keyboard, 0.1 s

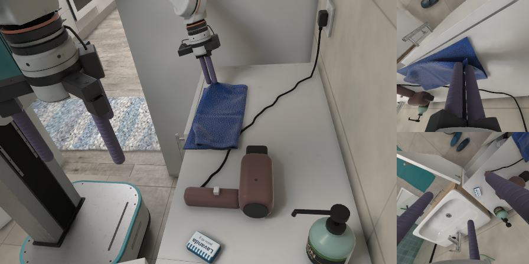R -202 278 326, 0 100 0, 16 0 99, 116. L -22 510 838, 17 95 -26, 46 16 87, 9. Camera 563, -9 65 75, 99 13 0

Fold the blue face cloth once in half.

L> r1 x3
